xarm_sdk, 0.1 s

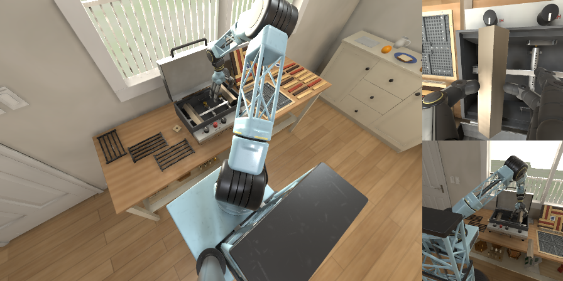R 641 -442 199, -18 -17 -97, 8 98 -19, 45, tips 0 -37 160, 30 95 176, 0 31 162, -30 95 176. Base. Camera -5 161 955, 42 -32 -85, -60 -80 0
arm.set_servo_cartesian([640.6, -442.5, 198.9, -169.1, -9.2, 173.6])
arm.set_gripper_position(253)
arm.move_thumb(0.0, -37.2, 160.4)
arm.move_index(30.3, 94.9, 176.0)
arm.move_middle(0.0, 31.4, 161.5)
arm.move_ring(-30.3, 94.9, 176.3)
base.move(0.0, 0.0, 0.0)

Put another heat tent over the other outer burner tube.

arm.set_servo_cartesian([642.6, -459.1, 176.8, -168.5, -8.9, 174.4])
arm.set_gripper_position(170)
arm.move_thumb(0.0, -14.2, 149.3)
arm.move_index(30.3, 95.3, 175.8)
arm.move_middle(0.0, -2.4, 143.3)
arm.move_ring(-30.3, 95.2, 176.2)
